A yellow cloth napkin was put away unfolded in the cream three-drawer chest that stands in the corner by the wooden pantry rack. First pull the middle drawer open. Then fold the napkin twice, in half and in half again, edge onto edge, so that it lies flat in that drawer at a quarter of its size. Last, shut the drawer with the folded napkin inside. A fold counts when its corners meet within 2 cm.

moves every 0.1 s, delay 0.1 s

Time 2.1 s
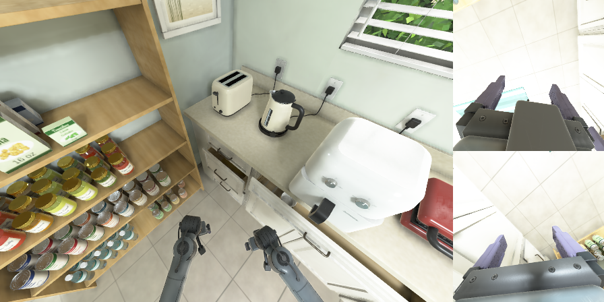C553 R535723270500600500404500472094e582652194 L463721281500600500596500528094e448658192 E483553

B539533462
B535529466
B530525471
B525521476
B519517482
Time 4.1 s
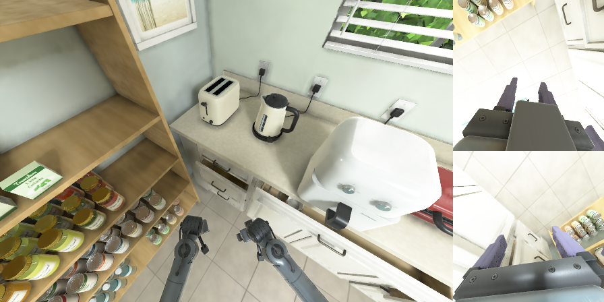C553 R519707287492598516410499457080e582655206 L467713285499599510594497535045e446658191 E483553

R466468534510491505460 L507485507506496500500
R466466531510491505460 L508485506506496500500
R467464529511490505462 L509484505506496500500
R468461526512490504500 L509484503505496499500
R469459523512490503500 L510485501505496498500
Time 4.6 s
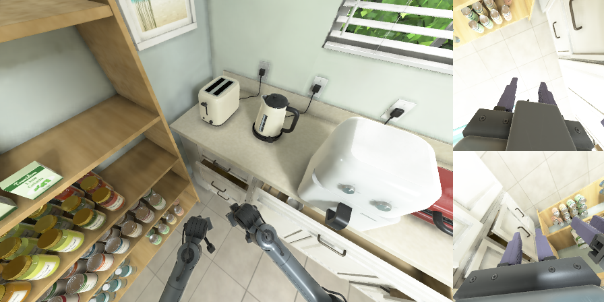C553 R503689302480593532418502443020e575658221 L472705287498598520591493541045e441658192 E483553

R469457521512490503500 L511485500506496498500
R468456519512490503500 L511485499506496498500
R469455518512490503500 L511485499506496498500
R470455517512490503500 L511485499506497498500
R470454513513490502500 L511486498505497497500
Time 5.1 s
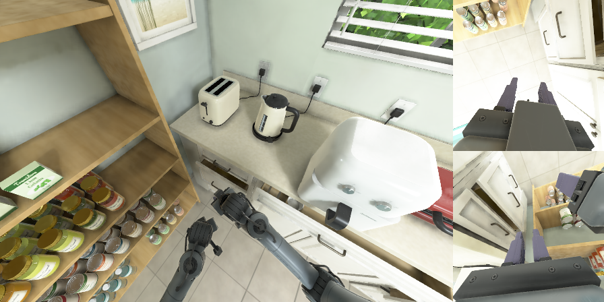C553 R484662313467581549431515429020e569657237 L478696286500595532587484546045e435657191 E483553

R471453510513490502500 L511486496505496497500
R472451507514489501500 L512486495506496497500
R471450503514489501500 L511486494506497497500
R473450501514489501500 L511486495505498497500
R474451499514489501500 L511487494505497497500
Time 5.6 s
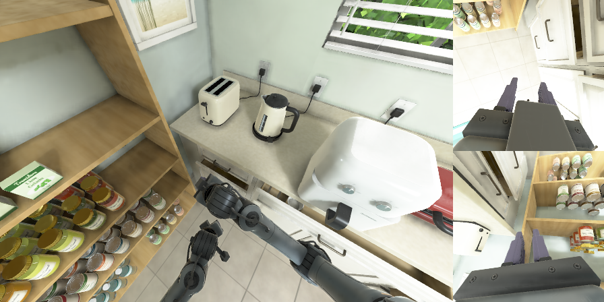C553 R470637316455567560445532423020e563652254 L484689284503591541583475549045e427656193 E483553

R474452495515489501500 L510488493506497496500
R475452492515489500500 L508489494505498496500
R477454488515490499500 L509489493505498497500
R477455486516490499500 L508489493506497497500
R478457484516490499500 L505490495506497496500
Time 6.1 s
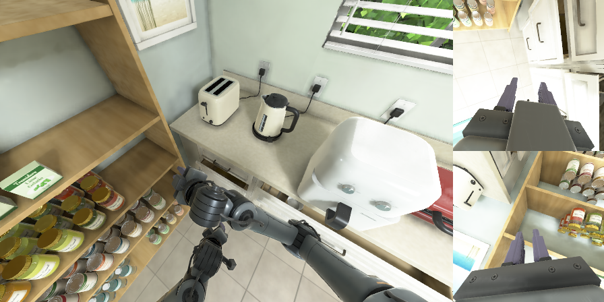C553 R456610311443548567461555426020e556642271 L489682280506586551578464551045e414650201 E483553

R479460480515489499500 L505492495506498496500
R480464477515489498500 L504492496506498497500
R481466476516490498500 L500493499506498497500
R482470474516490498500 L499493501507497496500
R483474471515490497500 L498495502507497496500
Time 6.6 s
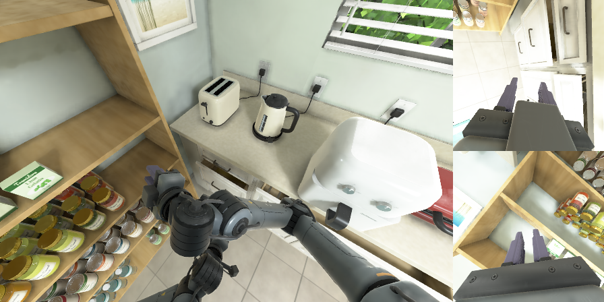C553 R444589296430529566478579442020e550628284 L490678279510577563572451549045e402639216 E483553

R483478469515490497500 L495495508508497495500
R484483467515490497500 L495496510509497494500e490481519
R484489466515490496500 L495496517510498492500e490488506
R484495465515489496500 L494496523511498490500
R485502465513489496500 L494496527511499488500
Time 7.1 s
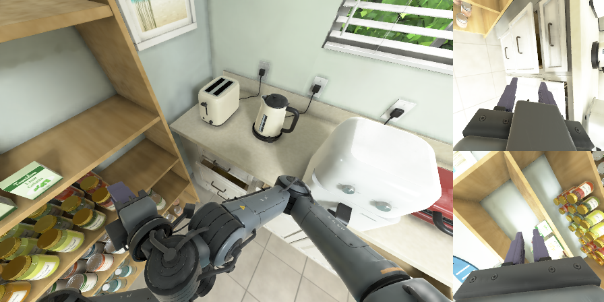C553 R436582279421517559492593463020e545610295 L487675287516564575563435542045e396631223 E483553

R487508468511490495500 L495495534510499487500
R488514470509490495500 L493494539509500485500e488492494
R490518473508490496500 L493493541509501483500e489489500
R491521475506490496500 L492490543508502483500e491489502
R493524477505491495500 L490488545507503483500e494490504
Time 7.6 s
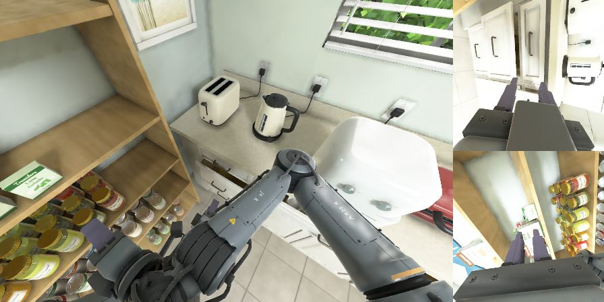C553 R430590263412514546505598480020e541587302 L484672308531543585540413529045e391627220 E483553

R494528477504490494500 L485487545506503482500e495491506
R496531478503489493500 L482485543505502483500e496492507
R498534477503488492500e492480498 L483486536504502485500e498494506
R500536476503487490500e492481497 L485489528504502488500e500496504
R503538477503487489500e494488497 L489493517502501493500
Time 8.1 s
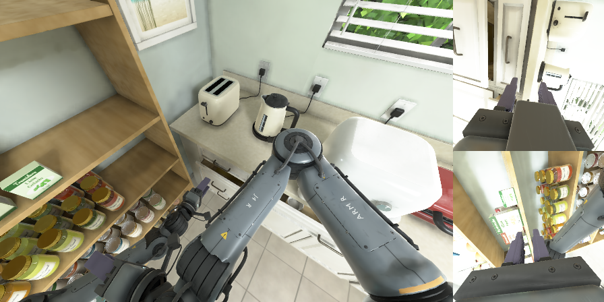C553 R428608250407525528523597490020e536572301 L475665330545523586513403519045e389624223 E483553

R507539479504486488500e498494499 L495497508501501497500
R510538481504486488500 L499499503
R513536483504487487500
R516534486504487486500
R518532489505488486500e501495500
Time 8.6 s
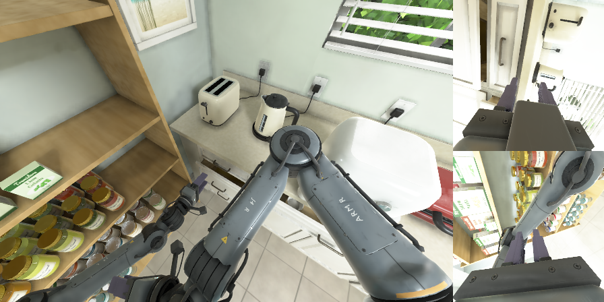C553 R434629240411545507546589506020e536571301 L474664332546521586511402518045e389623223 E483553

R520530493505488486500e500488500
R522529495505489486500
R525527499506490486500
R526525500506490485500
R528523503506490485500
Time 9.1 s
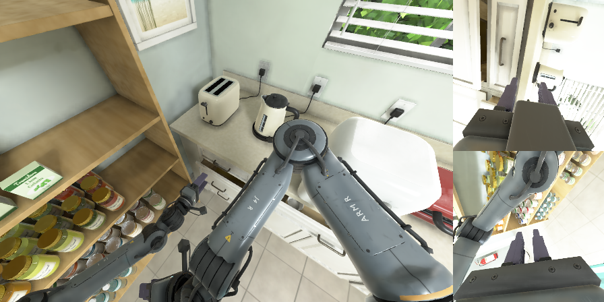C553 R447644238426568496564572526020e536565301 L474664332546521586511402518045e389623223 E483553

R530522505506490485500e499481497
R532520508507491484500e498479496 L500500500
R530516509507492485500e499483497
R518509506504496491500e499490498
R506503502e499495499
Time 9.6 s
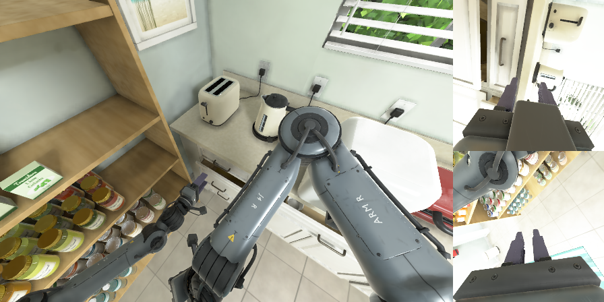C553 R462654242446584495575550543020e536557299 L474664332546521586511402518045e389623223 E483553

hold
hold
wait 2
R515505507503497493500
R531510513506494486500
R537510516507493484500
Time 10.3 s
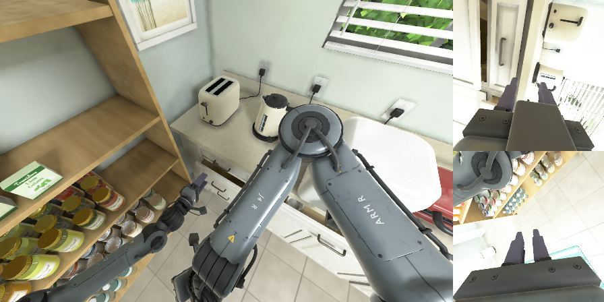C553 R466655244453588496577543547020e536554299 L474664332546521586511402518045e389623223 E483553

R538509518507494483500e499480494
R539506520507495483500e499479493
R539502521507495483500e500480493
R537500520507496484500e499482493
R533499518506497486500e498485493
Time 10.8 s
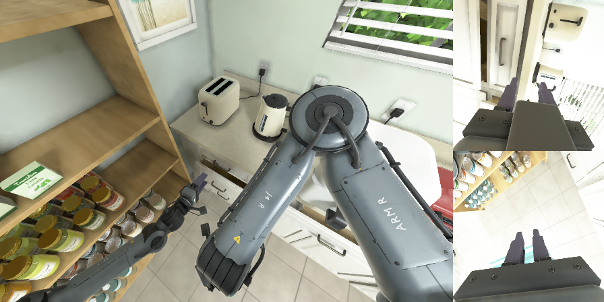C553 R488658254483598505580511559020e537543295 L474664332546521586511402518045e389623223 E483553

R524499514505498490500
R515499509503499493500
R507499504
R502500501
hold
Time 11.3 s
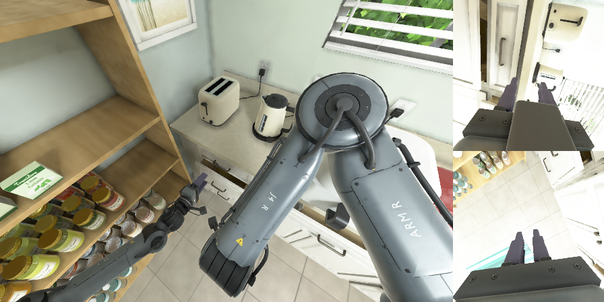C553 R497658259496599511579496561020e537540294 L474664332546521586511402518045e389623223 E483553

hold
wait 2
R500501500 L500501500
R500503500e499503499 L500503500e500504500
R500506500e500506499 L500507500e500508500
R500510500e500510499 L500510499e500511500
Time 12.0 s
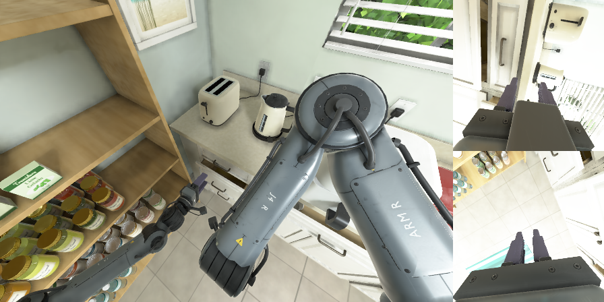C553 R497658259496599510579496561020e536540294 L474664332546521586511402518045e389623223 E483553

R500513500e500514500 L500513500e500514500
R500517500e500518500 L500517500e500517500
R500520500e499520500 L500520500e500520500
R500523500e498522500 L500523500e501521500
R500524500e498524501 L500524500e502522500
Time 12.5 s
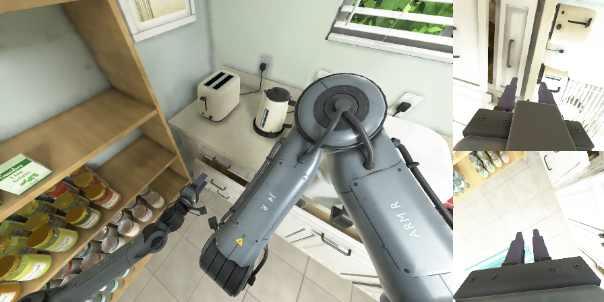C553 R497659259496599510579496561020e536541294 L474665332546521586511402518045e389624223 E483553

R500522500e498522501 L500522500e501521500
R500520500e499520500 L500520500e500520500
R500518500e500519500 L500519500e500519500
R500517500e500518500 L500518500e500518500
R500517500e500517499 L500517500e499517500
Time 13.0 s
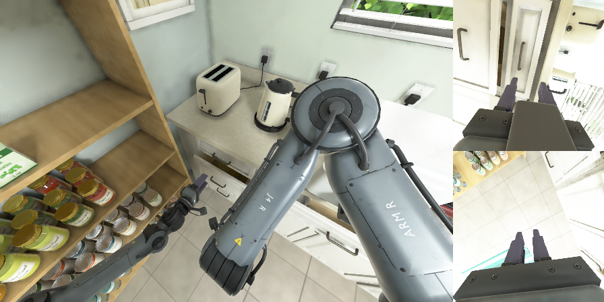C553 R498660259496599510579496561020e536542294 L474666332546521586511402518045e390624223 E483553

R499519501e500519499 L500518500e499519500
R500520500e500521500 L500520500e500521500
R500519500e500520500 L500520500e500520500
R500518500e500519500 L500518500e500519500
R500518500e500518500 L500518500e500518500
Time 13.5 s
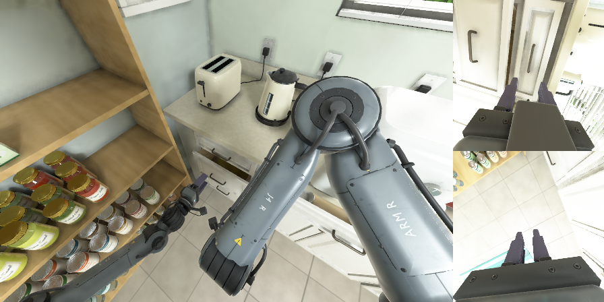C553 R497660259496599511579496561020e536541294 L474666332546521586511402518045e390624223 E483553

R500519500e499518500 L500519500e500518500
R500519500e499519500 L500519500e500518500
R500517500e500518500 L500517500e499518500
R500517500e501518499 L500517500e499518500
R500520500e500520500 L500520500e500520500
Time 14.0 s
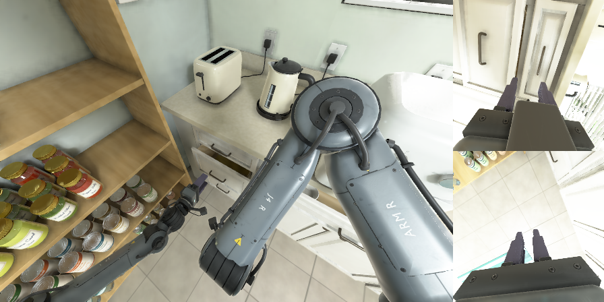C553 R497659259496599511579496561020e536540294 L474665332546521586511402518045e390623223 E483553

R500520500e499520500 L500521500e500520500
R500519500e499519500 L500519500e500519500
R500519500e500519500 L500518500e500519500
R500519500e500519500 L500519500e500519500
R500518500e500519500 L500519500e500519500
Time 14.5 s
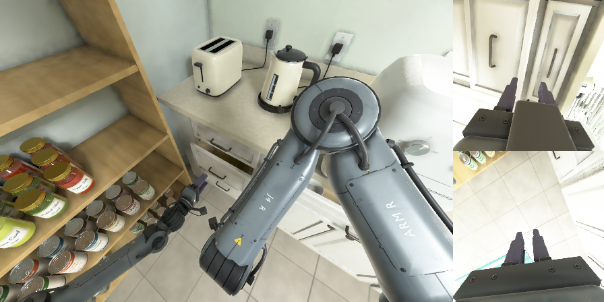C553 R497660259496599510579496561020e536540294 L474666332546521586511402518045e390623223 E483553

R500518500e500518500 L500518500e500518500
R500518500e500518500 L500517500e499518500
R500519500e500519500 L500519500e500519500
R500518500e500519500 L500519500e500519500
R500519500e500519500 L500519500e500519500
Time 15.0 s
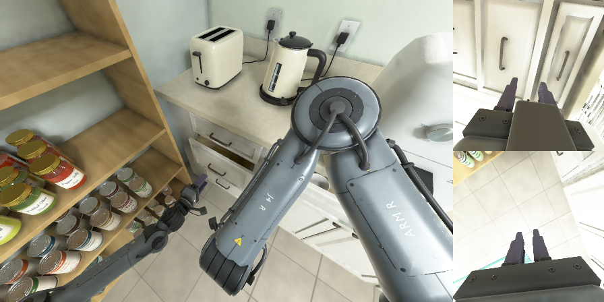C553 R497660259496599510579496561020e536540294 L474666332546521586511402518045e390623223 E483553

R500519500e500519500 L500519500e500519500
R500519500e500519500 L500519500e500519500
R500518500e500518499 L500518500e499518500
R500519500e500519500 L500519500e500519500
R500519500e500520500 L500519500e500519500
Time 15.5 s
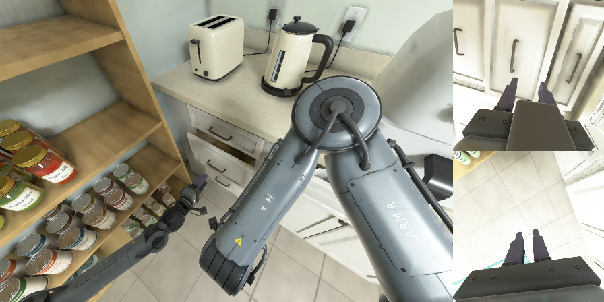C553 R497660259496599510579496561020e536541294 L474666332546521586511402518045e390624223 E483553

R500519500e500519500 L500519500e500519500
R500519500e500519500 L500519500e500519500
R500518500e500519500 L500518500e500519500
R500516500e501517499 L500517500e499518500
R500513500e502514498 L500513500e498516501
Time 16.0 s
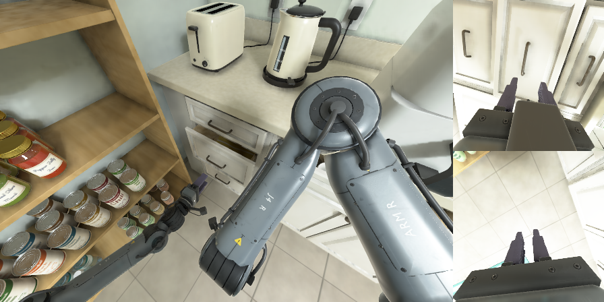C553 R497659259496599511579496561020e536541294 L474665332546521586511402518045e390624223 E483553

R500510500e502511499 L500509500e498512500
R500507500e500507500 L500506500e499507500
Re499503500
hold
L500501500
hold
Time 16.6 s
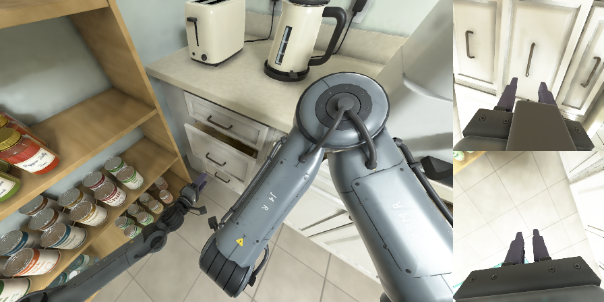C553 R497658259496599511579496561020e536540294 L474664332546521586511402518045e389623223 E483553

hold
E501500
E515505
E543514
E577525
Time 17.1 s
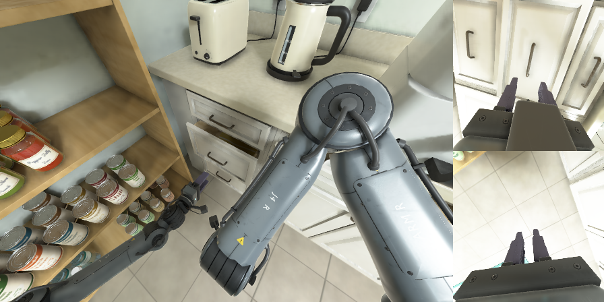C555 R499658259497599511583496556020e540540292 L480664333552521583512402517045e389623230 E487555

E606534
E623539
E624539
E610535
E580526
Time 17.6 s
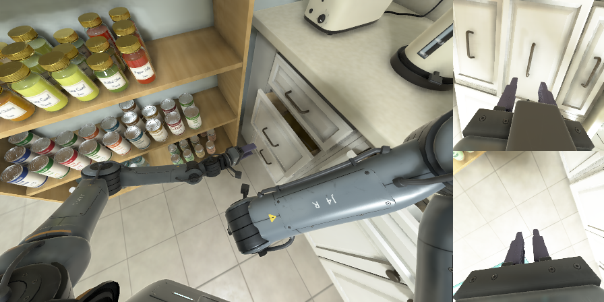C566 R514655257504599510600496498020e566537259 L541661328590521538520402507045e407620297 E522566

hold
hold
hold
hold
hold
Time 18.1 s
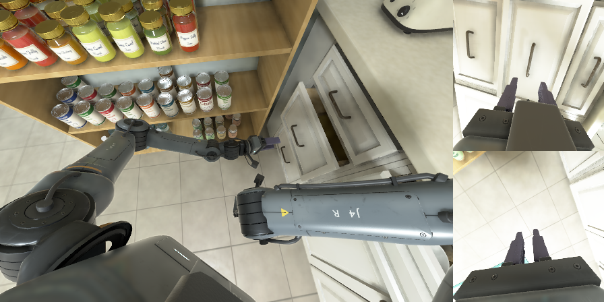C569 R517654255505599510598496483020e569536249 L555660321595521523521402504045e418619311 E531569

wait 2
L506502504
L515504509
R501500500 L527506515499500499500
L535508519
L537508519e539502500
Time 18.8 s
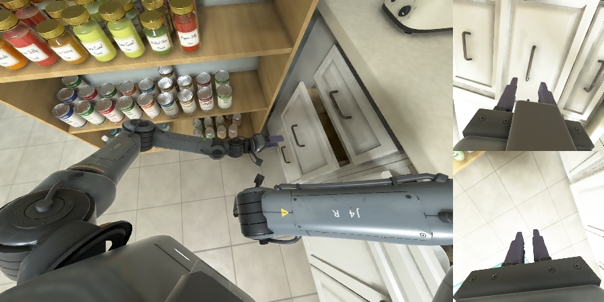C569 R517654255505599510598496483020e569536249 L566663327595520523520402505045e429622310 E531569

L535508515
L530507510
L524505505500501500460
L516503503500500500460
L510502502500500501460
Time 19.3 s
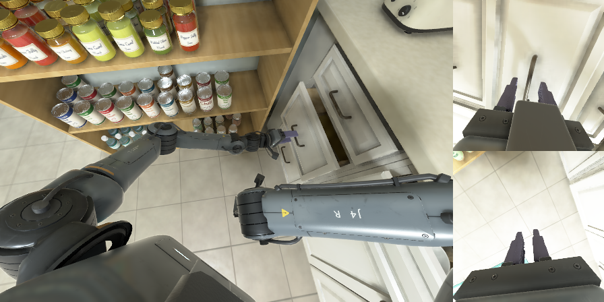C569 R517654255505599510598496483020e569536249 L581665332595520522520402505045e445622308 E531569

hold
L500500501500500500462
R500500500
L500500500
hold
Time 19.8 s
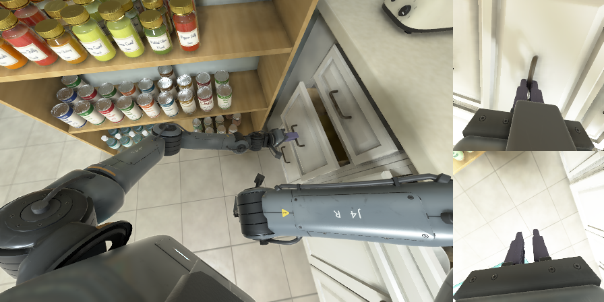C569 R517654255505599510598496483020e569536249 L582666332595521522520402504010e446622308 E531569

hold
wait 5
L496500499
L491500499
L483500497
L475500496
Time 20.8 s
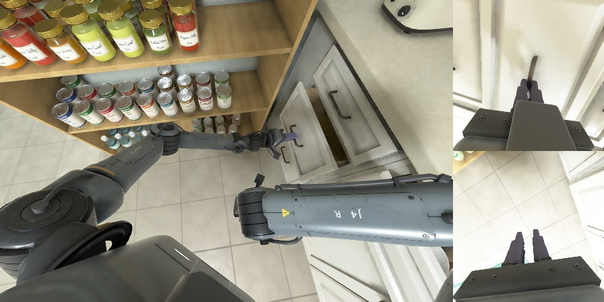C569 R517654255505599510598496483020e569536249 L579666332595521522521402504010e442622308 E531569

L467500495e469498506
L461500494e463496506
L455500493e458495503
L451500492e455494501
L449501492e454493499
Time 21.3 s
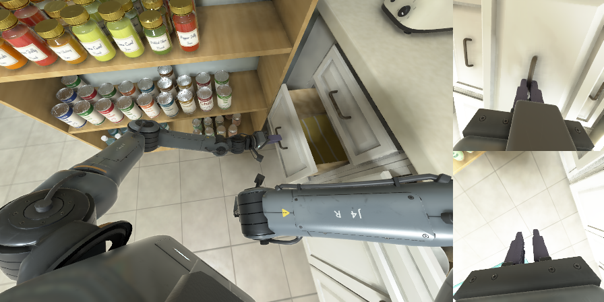C569 R517654255505599510598497483020e569536249 L557666329595521523521402504010e421620311 E531569

L449501492e454491497
L449501492e455488496
L449501492e457486494
L448501491e458484492
L448501491e460482491
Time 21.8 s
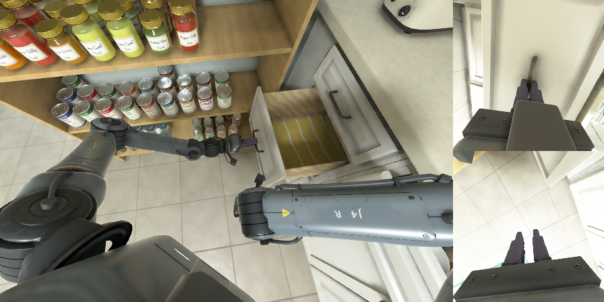C569 R517654255505599510598497483020e569536249 L528666325595521523520402503010e396613308 E531569

L449501491e462481490
L451501491e465480489
L455501492
L460501493
L467501494498500500500
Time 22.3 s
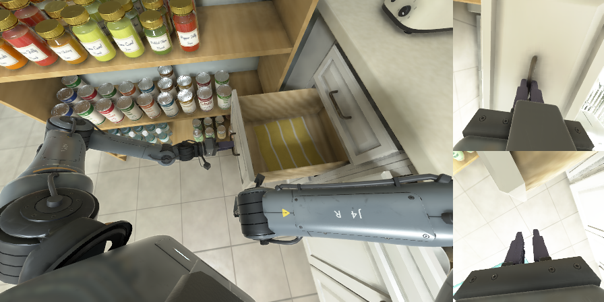C569 R517654255505599510598497483020e569536249 L502666321595520523520402503010e378602302 E531569

L474501495498500500525
L482501496
L489501497
L495501497
L498501498
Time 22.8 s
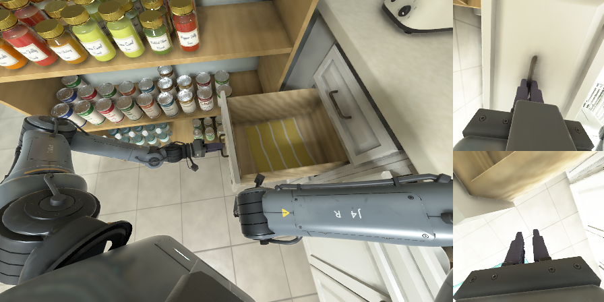C569 R517654255505599510598497483020e569536249 L494666320595520523520402503010e373598299 E531569

hold
hold
hold
hold
hold
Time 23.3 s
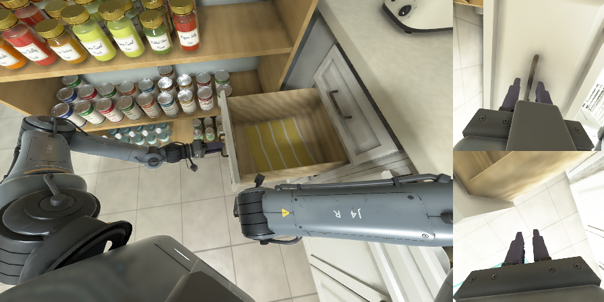C569 R517654255505599510598496483020e569536249 L493666319595521522520402505035e373598299 E531569

hold
L494496499
R500499500500499499500 L486491499
R501497502500498499500 L479483500
R502493503500496499500 L476475502
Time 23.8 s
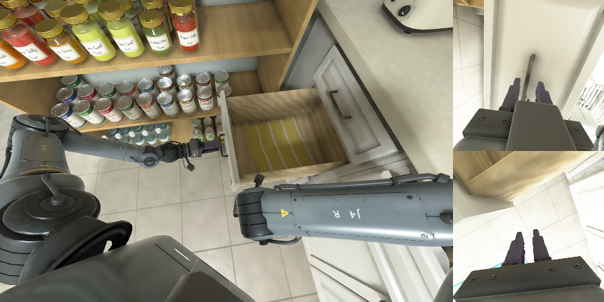C569 R518653255506599510599496484020e569535249 L488662319595521523520402505035e369593298 E531569

R505485506500491497500 L481466508501500499500
R508479509500487495500 L488458514
R511475512500485495500 L493454518501500499500
R511474512500485495500 L496454520502501499500
R510474511501484494500 L497454520
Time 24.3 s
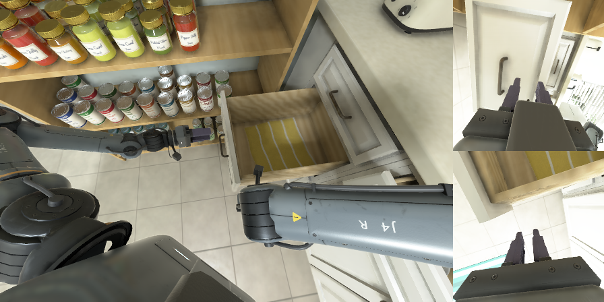C569 R523640261512598512599487511020e570525242 L481637328596519522519402503035e361575292 E531569

R510474512501484494500 L497454519501500499500
R511477515500488496500e501481484 L502459516501502500500
R511482517499493497510e501486488 L509467512501504503495
R512488522498499498500 L520478508500507506500
R512494527498505499500 L529489503500511509500
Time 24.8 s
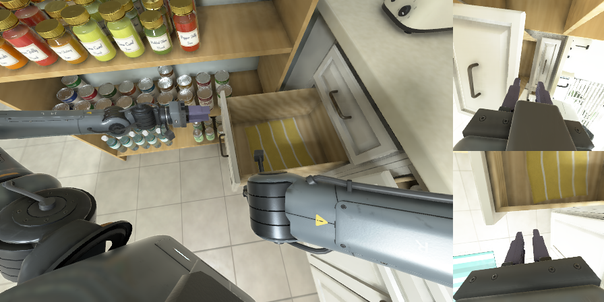C569 R529630271516598513595481524020e571517236 L487619334596525514525403500035e359568290 E531569

R512498530498509500500 L535495500500512510500
R512500530498511501500 L536497498500512511500
R512501530498511501500 L536498497499513512500
R511500530498511501500 L535498497499513512500e536516535
R511500530498511501500 L535498498500513512500
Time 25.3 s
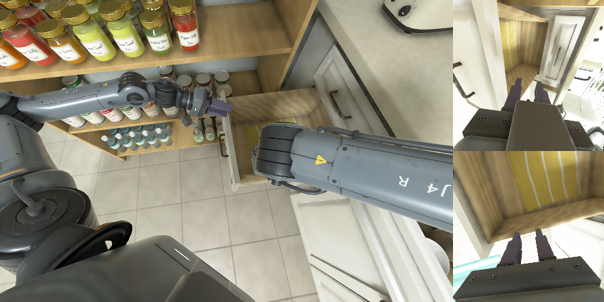C569 R535630287517598505598483505030e570522240 L507617333589544491544411492030e373579305 E531569

R511501529498511501500 L535498498500513512500
R512503526499509501500 L533503499501510512500
R513506522499507501540e495508508 L530508502503506512540
R513512514 L525516506506501512500
R513516509 L522523509510496511500
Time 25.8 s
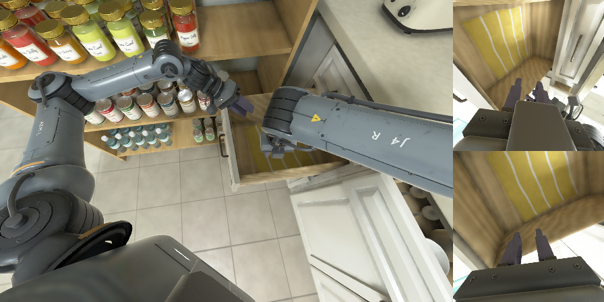C569 R541633299515599500599485493030e568527245 L522621334577562483559422482030e398582321 E531569

R514519505500499500500 L520528511512493510500
R514519504500498500500 L519529512512492510500
R514519504501498500500 L519529514512492510500e533499509
R515519504501498500500 L519528514512492510500e535498508
R515519504501498501500 L518527514512492510500e536502506
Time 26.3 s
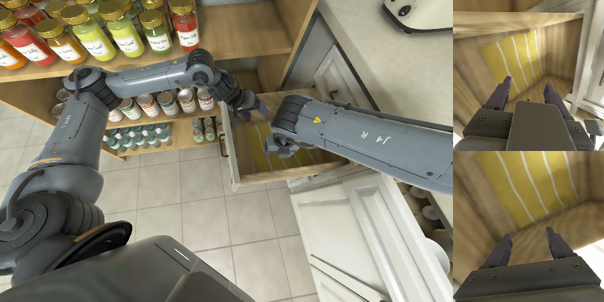C569 R549644301515599501599485496070e571533247 L533636341563577509576440475070e415582326 E531569

R514520504500498501500e510516502 L518527512512492510500
R514520504500498500500e513521503 L518527512512492510500
R515519504501498500500e514523502 L518527513512492510500
R515519504501498500500e514524501 L518527513512492510500
R515520504500498500500 L518527512512492510500
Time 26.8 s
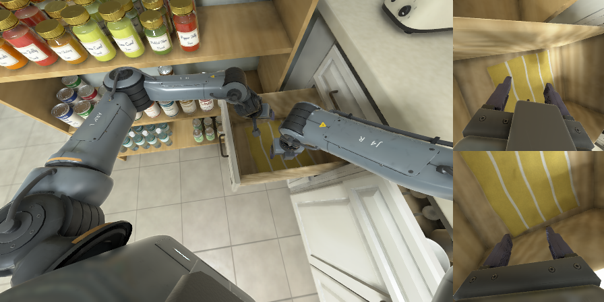C569 R558656304514599502599486500070e578545248 L544653349542582538590464477070e438585326 E531569

R514520504 L518527513513493510500e546515489
R514520504501498501500e508518500 L518528513512493511500e545524484
R515523504500498502500e513524498 L518530510509493511500e545528479
R518528504499499504500 L520532508507495511500e545525475
R518533503499499507500e512531497 L519536506503497512500e547517472
